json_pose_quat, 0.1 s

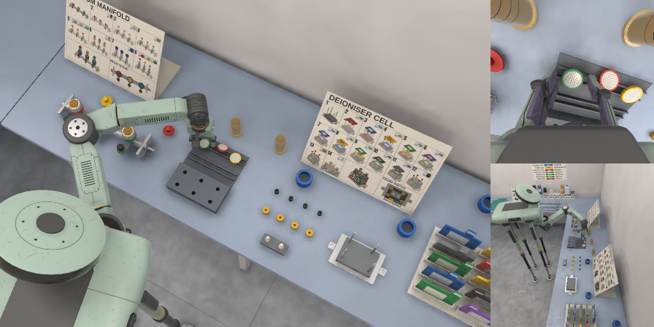R 701 -131 37, 0 0 -100, 6 -100 0, 52. Base. Camera -63 -516 1771, 38 12 -92, 25 -97 -2
{"arm": {"position": [0.701, -0.131, 0.037], "rotation": [0.001, 1.000, 0.031, -0.001], "gripper": 0.052}, "base": [0.000, 0.000, 0.000]}

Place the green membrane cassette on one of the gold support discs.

{"arm": {"position": [0.701, -0.131, 0.034]}}
